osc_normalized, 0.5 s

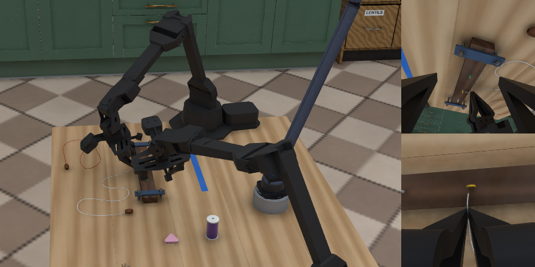R 341 -236 830, -34 1 -94, 11 99 -3, 1. L 308 -72 897, -2 -53 -85, 99 9 -9, 66. Camera 670 1392 1888, -27 -83 -49, -96 29 5

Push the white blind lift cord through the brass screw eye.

[-0.063, 0.036, 0.012, -0.001, -0.003, 0.040, 1.00, 0.000, 0.000, -0.002, 0.003, 0.003, 0.001, -1.00]
